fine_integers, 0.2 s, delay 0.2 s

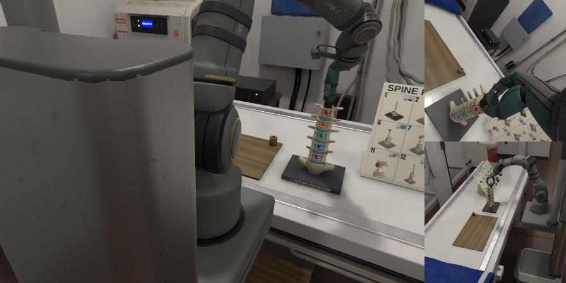R 515 -133 267, -1 0 -100, 97 22 -1, 24, tips 12 21 104, 20 58 105, 6 58 105. Base. Camera -280 -195 515, 78 41 -47, 47 -88 1
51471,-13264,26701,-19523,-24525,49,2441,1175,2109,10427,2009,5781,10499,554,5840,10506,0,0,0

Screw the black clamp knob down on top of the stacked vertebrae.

51383,-13250,26604,-28027,-14142,60,962,1540,3665,10018,1889,4976,10301,526,5108,10289,0,-2,0
